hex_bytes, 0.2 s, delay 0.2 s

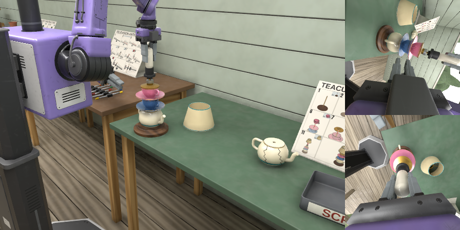R -96 266 1205, -1 100 0, 75 0 66, 31. L -243 409 1296, 78 40 -49, 34 -92 -21, 14. Base. Camera 594, 0 40 92, 100 0 0

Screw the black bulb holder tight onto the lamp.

8008008008008008008E0800800800800800800D90800800800
